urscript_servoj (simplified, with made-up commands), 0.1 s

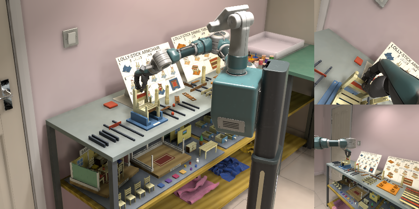R joints 101 61 -103 118 49 -78 86, 558 -234 159, 12 -4 -99, 92 -38 12, 0, tips 14 41 124, 23 53 125, 6 54 125, -10 43 56, -22 41 51. Torso joints 660. Base. Camera -282 1581 1037, 35 -83 -43, -92 -39 1
servoj([1.7689, 1.0614, -1.8044, 2.0650, 0.8547, -1.3619, 1.5075])
rq_move(255)
set_thumb([0.014, 0.041, 0.124])
set_index([0.023, 0.053, 0.125])
set_middle([0.006, 0.054, 0.125])
set_ring([-0.010, 0.043, 0.056])
set_little([-0.022, 0.041, 0.051])
set_torso([0.660])
set_base([0.000, 0.000, 0.0000])

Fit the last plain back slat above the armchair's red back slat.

servoj([1.7525, 1.0629, -1.8089, 2.0650, 0.8379, -1.3520, 1.5165])
set_thumb([0.016, 0.055, 0.119])
set_index([0.022, 0.046, 0.122])
set_middle([0.006, 0.048, 0.122])
set_ring([-0.011, 0.043, 0.056])
set_little([-0.021, 0.041, 0.052])
